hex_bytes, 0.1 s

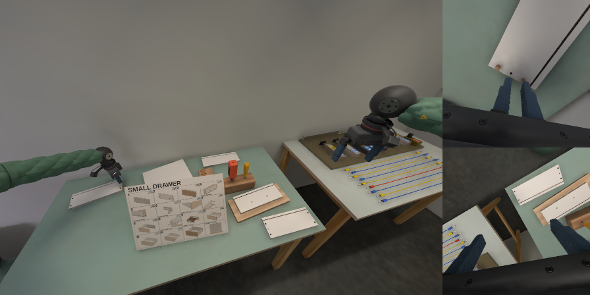R 472 378 415, 0 100 0, -100 0 0, 110. L -627 752 622, 0 100 1, -71 0 70, 17. Base. Camera 800, 0 62 78, 100 0 0

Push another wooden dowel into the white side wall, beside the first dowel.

80080080080080080000A7F47FE831800800800D7B800800800
